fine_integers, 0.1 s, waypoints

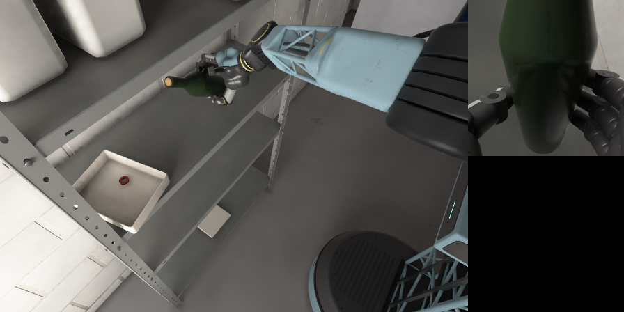R 886 132 121, 69 6 -72, 66 -45 60, 68, tips 0 -47 176, 30 42 178, 0 44 178, -30 43 178. Camera 400 650 701, 36 -47 -81, -79 -61 0
88638,13199,12105,22183,14109,9462,6813,0,-4748,17575,3034,4190,17824,0,4395,17820,-3034,4322,17817

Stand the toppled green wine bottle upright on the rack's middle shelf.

88119,12970,13181,23255,13161,11303,5415,0,-1661,16802,3034,2870,17595,0,2834,17504,-3034,2892,17609
